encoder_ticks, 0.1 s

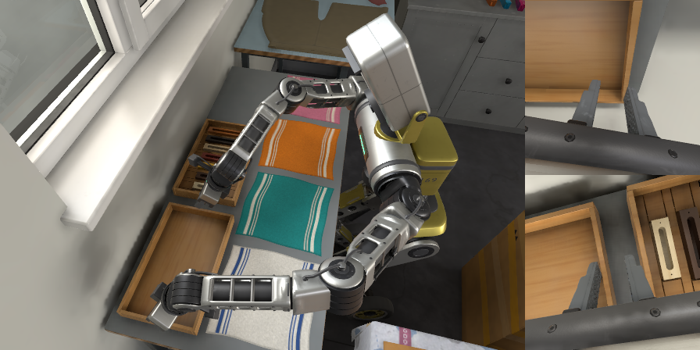R joints 106 -15 -109 50 -94 76 80, 578 96 75, 49 -11 -86, -22 -97 0, 32. L joints 113 49 -124 56 -60 57 -27, 634 415 89, 48 -14 -87, 42 90 9, 32. Torso joints 239. Base. Camera 393 681 931, 0 -62 -78, -100 0 0
3250,1873,812,2621,982,2912,2960,32,3334,2601,641,2681,1364,2697,1736,32,239,0,0,2048

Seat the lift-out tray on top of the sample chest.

3244,1844,808,2585,976,2909,2957,32,3295,2580,650,2619,1388,2674,1793,32,239,0,0,2048
